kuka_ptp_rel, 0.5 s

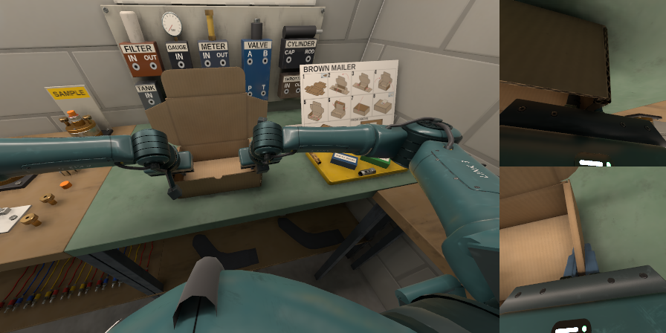R joints 83 38 -89 115 -130 84 -102, 506 -125 28, 55 -3 -83, -1 -100 3, 9. L joints 99 34 -107 110 -121 70 -97, 526 115 27, 55 1 -84, 2 100 3, 10. Torso joints 282. Base. Head -13 42. Camera 109 -18 396, 72 -16 -67, -22 -98 0

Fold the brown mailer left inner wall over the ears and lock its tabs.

R: PTP_REL {A1 0.17, A2 0.03, A3 0.01, A4 0.73, A5 -0.18, A6 0.55, A7 0.59}
R: GRIP(47.4)
L: PTP_REL {A1 0.48, A2 0.45, A3 0.25, A4 1.00, A5 -0.01, A6 0.44, A7 0.28}
L: GRIP(31.8)
SET_torso({t1 0.9})
